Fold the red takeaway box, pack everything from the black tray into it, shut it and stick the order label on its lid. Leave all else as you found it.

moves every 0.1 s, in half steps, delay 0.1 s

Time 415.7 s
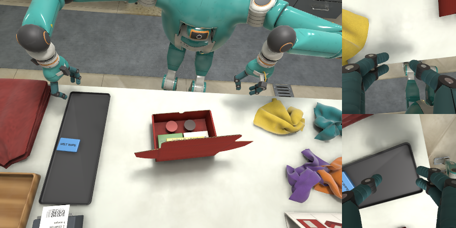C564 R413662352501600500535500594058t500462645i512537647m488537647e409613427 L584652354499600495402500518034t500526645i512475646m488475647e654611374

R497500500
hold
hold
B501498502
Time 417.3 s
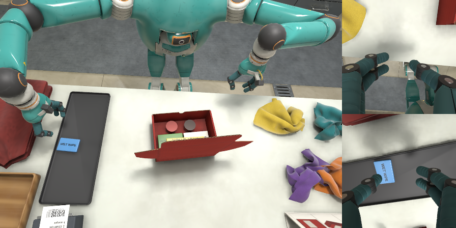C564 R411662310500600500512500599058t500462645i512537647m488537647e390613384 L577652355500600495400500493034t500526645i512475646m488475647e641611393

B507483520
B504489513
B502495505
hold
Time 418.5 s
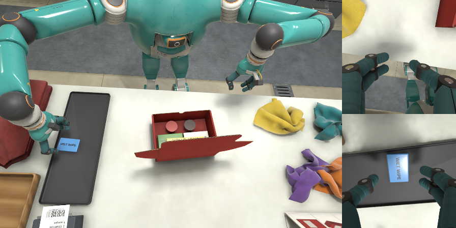C564 R415674304500600500507500600073t500455645i512544647m488544647e388617374 L576652355500600495401500490034t500526645i512475646m488475647e638611395

R507554498
R503546500
R500536500
R498520499
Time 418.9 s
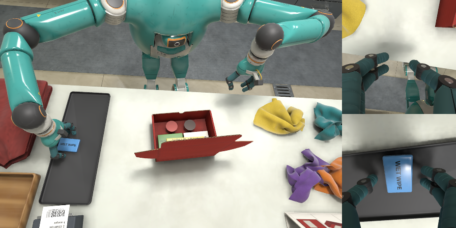C564 R415683304500600500507500600074t500454645i512545647m488545647e388621374 L576652356500600495401500490034t500526645i512475646m488475647e638611395

hold
hold
hold
R500504500t500509500i500491500m500492500
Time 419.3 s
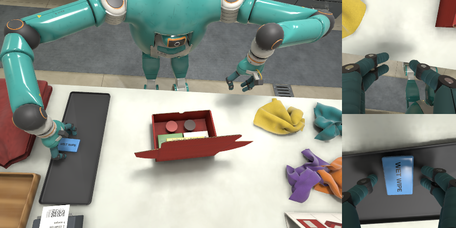C564 R415683304500600501508499600074t500454645i512545646m488545647e388621374 L576652356500600495401500490034t500526645i512475646m488475647e638611395

R500500500t500512500i500488500m500488500
Rt500512500i500488500m500488500
Rt500512500i500488500m500488500
Rt500501500i500499500m500499500
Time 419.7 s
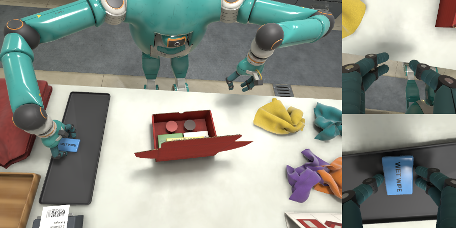C564 R415683304500600500507500600047t500468646i512532647m488533647e388621374 L576652356500600495401500490034t500526645i512475646m488475647e638611395

Rt500504499i500497499m500497499
Rt500507498i500495499m500495499
R500496500t500509498i500493499m500494499
R500472500t500509498i500493499m500493499
R500446500i500493499
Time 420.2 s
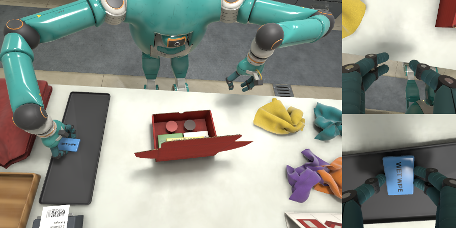C564 R415682304500600500507500600046t500469645i512532646m488532646e388620374 L576652355500600495401500490034t500526645i512475646m488475647e638611395

R506428502500496500500
R519422506500490500500i500493499
R555436510502476501500
R588456514502460501500
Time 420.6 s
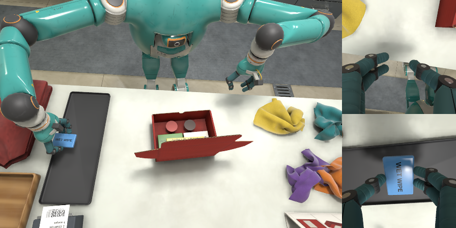C564 R419666304500600499502501600045t500469645i512532646m488532646e390616373 L576652356500600495401500490034t500526645i512475646m488475647e638611395

R609474517500450500500e529496469
R616486517500446500500e534500463
R618490519502446501500e542502457
R618490519501446498500
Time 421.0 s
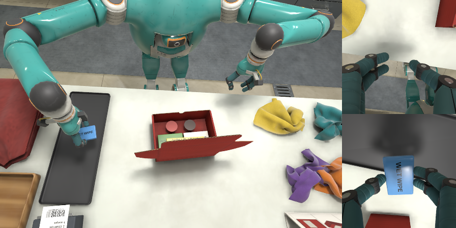C564 R443661308499600500464500593045t500469645i512531646m488532646e397615364 L576652356500600495401500490034t500526645i512475646m488475647e638611395

R618488519501444498500
R617488520500446500500
R619488520500446500500
R618490519500446500500e577494455
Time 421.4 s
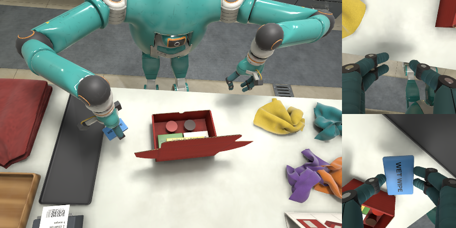C564 R472658313500600500425500566045t500469645i512531646m488532646e411617354 L576652356500600495401500490034t500526645i512475646m488475647e638611395

R618494519501444498500e579478462
R618498519501446498500e584482466
R618502519498446499500
R618506519498446499500
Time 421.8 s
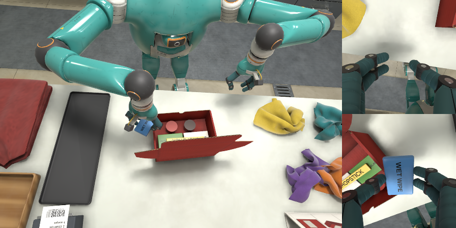C564 R495657317500600501406499534045t500469645i512531646m488532646e430614346 L576652356500600495401500490034t500526645i512475646m488475647e638611395

R612504516498448499500
R603504514498452499500
R579504512500464500500
R553502508500476500500
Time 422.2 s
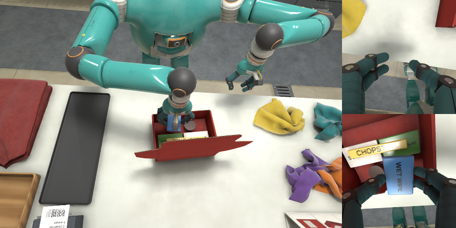C564 R519658321500600500400500497045t500469645i512531646m488532646e450614343 L576652355500600495401500490034t500526645i512475646m488475647e638611395

R527500505498486499500
hold
hold
hold
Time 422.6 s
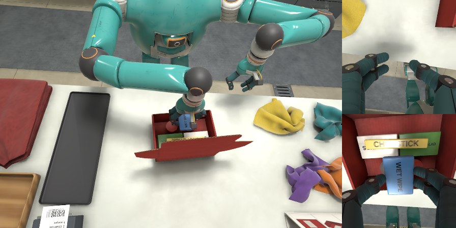C564 R524658322500600500401500488045t500469645i512531646m488532646e453614343 L576652355500600495401500490034t500526645i512475646m488475647e638611395

R498526499
R498550499
R500560500
R501558498
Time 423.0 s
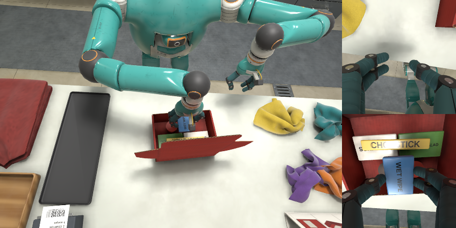C564 R524667322500600500401500488045t500469645i512531646m488532646e452619342 L576652355500600495401500490034t500526645i512475646m488475647e638611395

R500556500
R500546500
R500526500
hold
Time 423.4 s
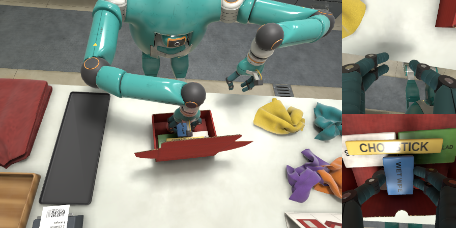C564 R524676322500600500401500488045t500469645i512531646m488532646e451624342 L576652355500600495401500490034t500526645i512475646m488475647e638611395

hold
Rt500506499i500495500m500495500
Rt500502500i500498500m500498500
Rt500499500i500501500m500501500
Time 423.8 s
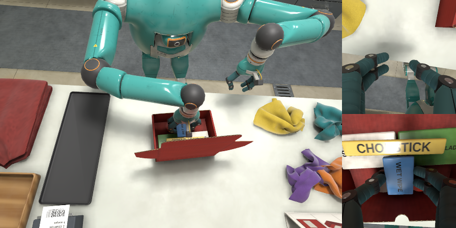C564 R524677322500600500401500488048t500468645i512533646m488533647e451624342 L576652356500600495401500490034t500526645i512475646m488475647e638611395

Rt500498500i500502500m500502500
Rt500497500i500503500m500504500
Rt500496500i500504500m500504500
Rt500494500i500507500m500504500
Rm500503500
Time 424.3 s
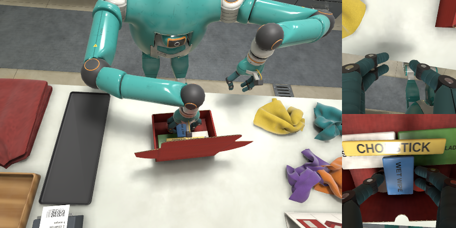C564 R524677322500600500401500488056t500464645i512536646m488536647e451624342 L576652355500600495401500490034t500526645i512475646m488475647e638611395

hold
Ri500503500
R500496500i500501500 L500498497500502500500
R500474500i500499500 L500488487499508502500
R498446499500502500500 L499478476496516502500
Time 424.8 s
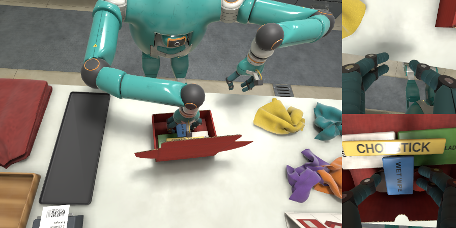C564 R524674322500600500401500488061t500461645i512540646m488538647e451623342 L576651354500600495400499492034t500526645i512475646m488475647e638611395

R490420497505506497500 L499466465495526503500
R474402494512514492500 L499456452493532505500
R445402485527528481500 L498448441492538506500
R419414475539542473500 L496444436492544506500
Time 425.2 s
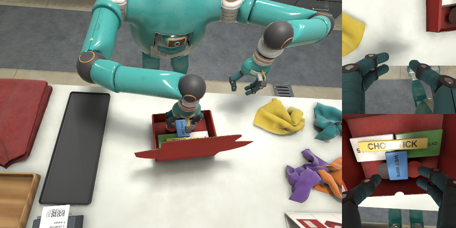C564 R520657321505600506400506497061t500461645i512539646m488538647e445615343 L576643346495599491401496512034t500526645i512475646m488475647e635610391

R402424470544550467500 L496442434492546506500
R398426471545552465500 L497440432490546505500e472476471
R397426470548554465500 L499440431489546507500e469464474
R398428471548552465500 L497442432489546507500e467464474
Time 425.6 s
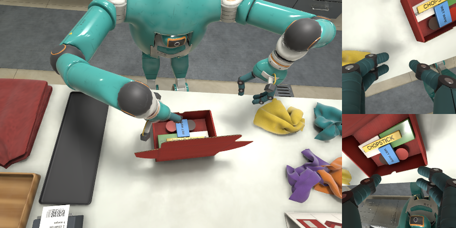C564 R499639315537588530411524540061t500461645i512539646m488538647e426615347 L575630331486598488412493546034t500526645i512475646m488475647e629606384

R400430470548552465500 L498452428489548507500e460474466
R409428465548554465500 L498460419489550507500
R447440445549556463500 L495482417489548507500
R489452423551558462500 L492500417490544505500
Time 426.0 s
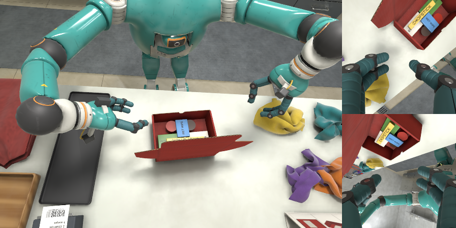C564 R480623307572560535444521580061t500461645i512539646m488538647e415617351 L574619314476596488435493576034t500526645i512475646m488475647e618602375

R526468414548552465500 L495510425492538504500
R543478416541546470500 L495512438492532504500
R540484434529534478500 L496510455495524503500
R528490455520524486500 L496506468496516502500
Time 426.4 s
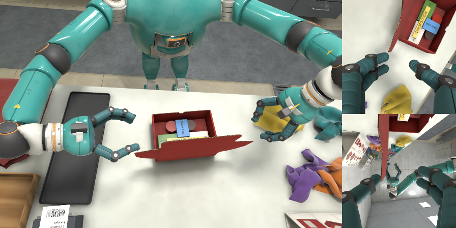C564 R486615288594530519481499598061t500461645i512539646m488538647e422620348 L573621299469595491458495591034t500526645i512475646m488475647e606602367

R514494478509514492500 L499502483
L500500494497502500500
hold
hold
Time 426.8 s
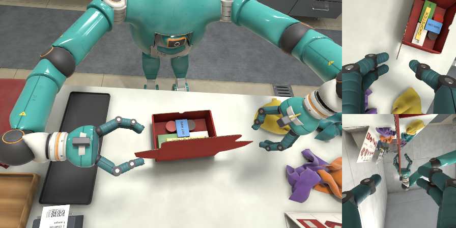C564 R488614284596524513489493599061t500461645i512539646m488538647e422621348 L572621296468594491463496593034t500526645i512475646m488475647e604602366

hold
hold
R502502501 L502500501
hold
L502498501
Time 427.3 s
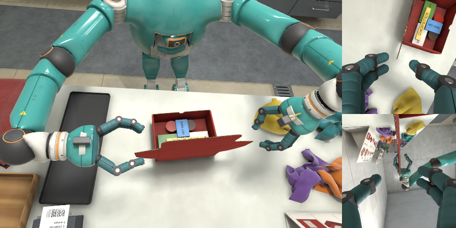C564 R489614284596524512489494599061t500461645i512539646m488538647e422621348 L572621296468594491463497593034t500526645i512475646m488475647e604602366

hold
hold
hold
R520504501503498500500t500508500i500492500m500492500
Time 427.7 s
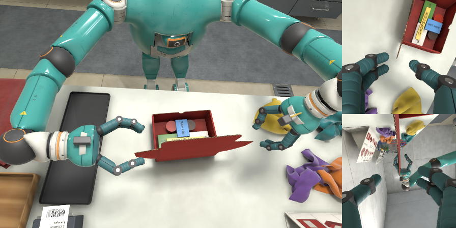C564 R488614284596524512489494599061t500461645i512539646m488538647e422621348 L573621296468594491463497593034t500526645i512475646m488475647e604602366

R541510504t500512500i500488500m500488500
R553514506502498501500t500511500i500488500m500489500 L501502498
R556516505502498501500t500506499i500495499m500495499
R547512506t500502500i500498500m500497500 L500500500
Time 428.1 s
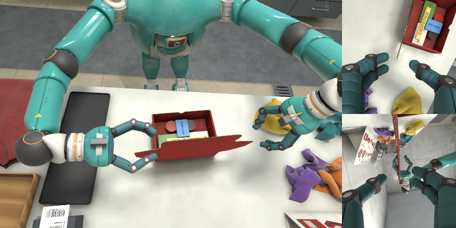C564 R499617285596525515487492599038t500472645i512527646m488527646e425623347 L573621296468594491463497593034t500526645i512475646m488475647e604602366

R535508506t500506499i500495499m500495499
R519504503t500515496i500489498m500489498
Rt500502500i500499500m500498500
Rt500495501m500503501
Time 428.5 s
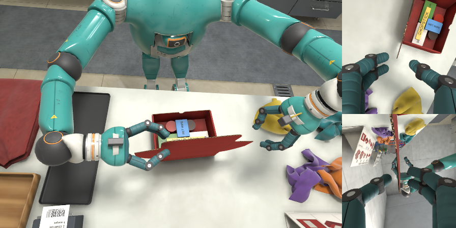C564 R504618286596524515487492599021t500482643i512521645m488520645e426625346 L573621296468594491463496593034t500526645i512475646m488475647e604602366

hold
Rt500495501i500502501
hold
Rt500504500i500496500m500495500
Rt500504500i500495500m500495500
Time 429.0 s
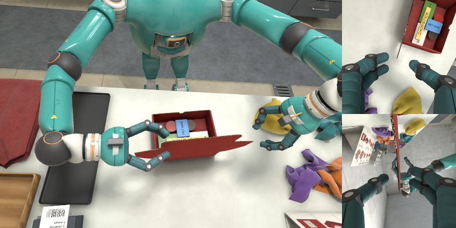C564 R504618286596524515487492599034t500474645i512525647m488525646e426625346 L573621296468594491463497593034t500526645i512475646m488475647e604602366

Rt500504500i500495500m500495500
Rt500504500i500495500m500495500
Rt500504500i500495500m500495500
Rt500504500i500495500m500495500
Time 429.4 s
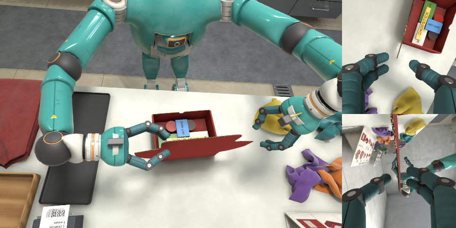C564 R504618286596524515487492599022t500479645i512519646m488518647e426624346 L573621296468594491463497593034t500526645i512475646m488475647e604602366

Rt500504500i500495500m500495500
Rt500504500i500495500m500495500
Rt500504500i500495500m500495500
Rt500504500i500495500m500495500
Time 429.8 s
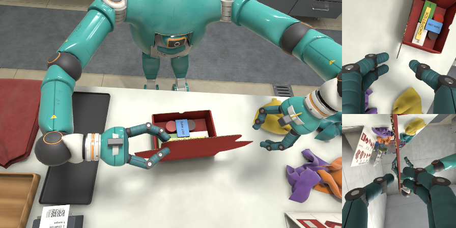C564 R504618286596524515487492599011t500484645i512513647m488512647e426624346 L573621296468594491463497593034t500526645i512475646m488475647e604602366

Rt500504500i500495500m500495500
Rt500504500i500495500m500495500
Rt500504500i500495500m500495500
Rt500504501i500496500
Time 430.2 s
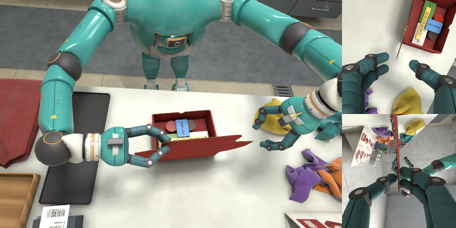C564 R504618286596524515487492599001t500489645i512507647m488507647e426624346 L573621296468594491463497593034t500526645i512475646m488475647e604602366

R500500506491500498500t500503499i500498499m500497499
R500500513474500496500t500510495i500492496m500491496
R497502519457500495500t500517490i500486493m500485492e452514520
R495504525440500494500t500519489i500484492m500485492e444524526
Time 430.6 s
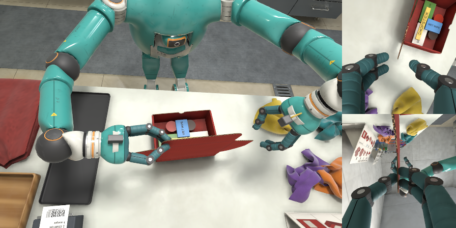C564 R504618288597524510487511599000t500491645i512506647m488504646e420627349 L573621296468594491463496593034t500526645i512475646m488475647e604602366

R495508527426500492500t500520489i500483491m500485492e442536532
R497516529416500491500m500486493
R495524527411500490500i500482491
R495530525410500489500
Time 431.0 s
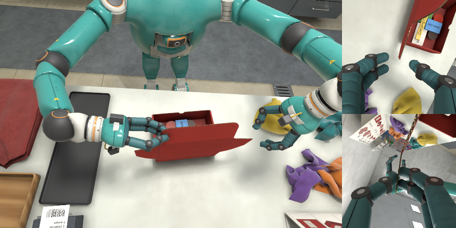C564 R503620295598518497490566574000t500491645i512506646m488503646e408636356 L573621296468594491463497593034t500526645i512475646m488475647e604602366

R497536519410500489500
R498540514411500490500
R499540507413500492500
R499540502416500491500
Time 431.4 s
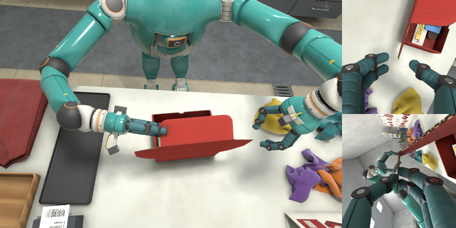C564 R502627298599504489498599515000t500491645i512505646m488503646e406653362 L573621296468594491463497593034t500526645i512475646m488475647e604602366

R500538497422500489500
R501534493431500491500
R502528491444500495500
R501520493460500495500
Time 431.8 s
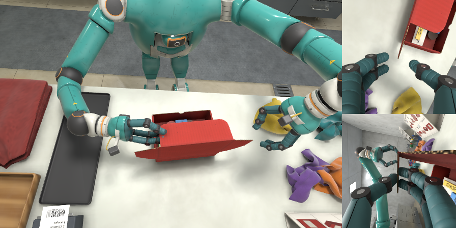C564 R502632298599491490504593463000t500491645i512505646m488504646e413666365 L573621296468594491463497593034t500526645i512475646m488475647e604602366

R501514496477498496500
hold
hold
R500504497500500500500
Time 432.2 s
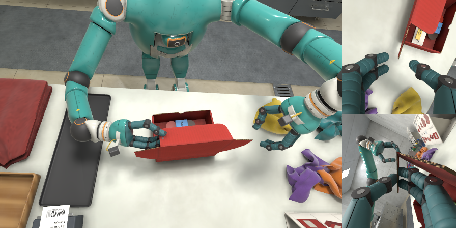C564 R502634297599489492506588453000t500491645i512505646m488504646e416669365 L573621296468594491463497593034t500526645i512475646m488475647e604602366

Ri500485492
hold
R501502498504500501500t500513494i500490496m500490496
R500500500512500502500t500503499i500497499m500498499 L498502499
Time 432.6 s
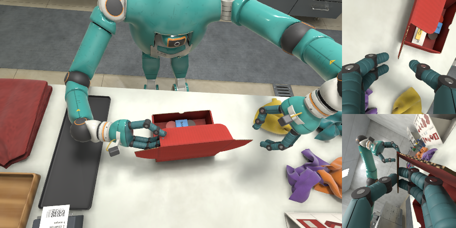C564 R502634297599489491506588453000t500491645i512505646m488504646e415669365 L573621296468594491463497593034t500526645i512475646m488475647e604602366

R500496503520500501500t500499500i500501500m500501500 L497504500
R500488503531500503500t500498500i500502500m500502500
R496484505543500505500t500497500i500504500m500503500 L500502500502498501500
R484482507546500505500t500496500i500507500m500507500 L500502500
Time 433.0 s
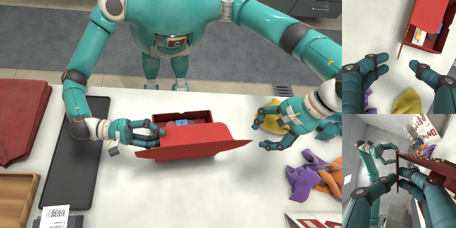C564 R502632298599493490504595470001t500488646i512507646m488506647e411664364 L572622296468594491463496593034t500526645i512475646m488475647e604602366

R468484507543500505500t500486499i500515500m500516500 L499504502
R454486505536500504500t500482499i500516500m500517500
R445488506527500502500t500483498m500513500 L497502500
R438490508517498501500t500496500 L497502500
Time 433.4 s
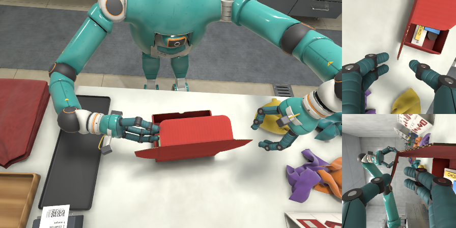C564 R494629299599500488500600500032t500472645i512521646m488521646e402657367 L572622296467594491462496593034t500526645i512475646m488475647e605602366

R442492506505494507500t500504500i500503500 L499504502501498498500
R465490494482482521500t500506501 L500504500
R487484481460468534500 L500504500
R496480473448456545500 L500504500
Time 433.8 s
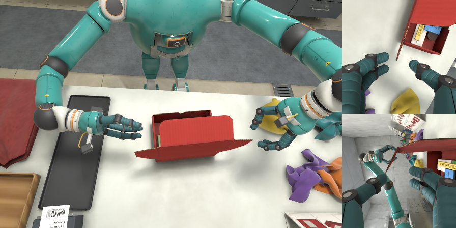C564 R484627299599511497489599494036t500473645i512525647m488525647e403648362 L572623297468594491462495592034t500526645i512475646m488475647e605603366

R495480472439450553500
R495478475434448557500 L497502500
R497480476434446559500
R497478476433446561500 L499504502502498501500
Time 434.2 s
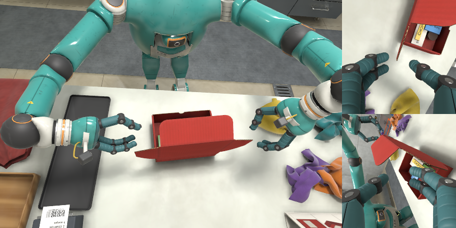C564 R483624293583552519466575442035t500474646i512526647m488525647e424622347 L571624296468594491462495592034t500526645i512475646m488475647e605603366

R497478476431444562500
R499488476431446562500e560410501 L499502502
R502502479437450556500e519448508 L497502500
R509524487459468536500e497496500 L497504500
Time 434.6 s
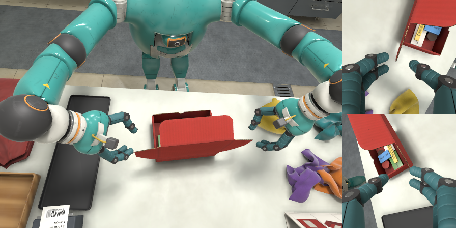C564 R481621288544589509478520405035t500474646i512526647m488525647e436602347 L571624297468594492461495592034t500526645i512475646m488475647e605604366

R515540494483488514500e485522496
R511534496
hold
hold
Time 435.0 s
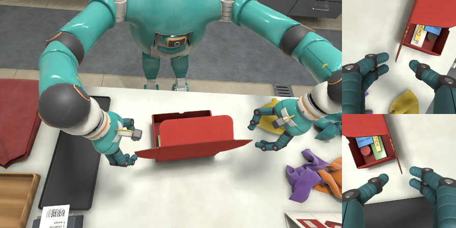C564 R483627286533594501487505401035t500474646i512526647m488525647e434606346 L571625297468594492461494592034t500526645i512475646m488475647e605604366

hold
R506516500 L493518499
R511534499 L487534497
R514544499 L487542494
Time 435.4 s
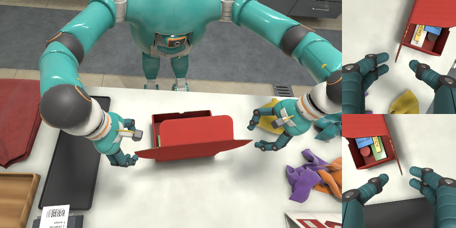C564 R485631286533594501487505401035t500474646i512526647m488525647e434608346 L570629297468594492461495592034t500526645i512475646m488475647e606606366

R516544500498500499500 L485544493
R514538499 L485540496497500500500
R511530499 L488532498
R507518501 L496518499
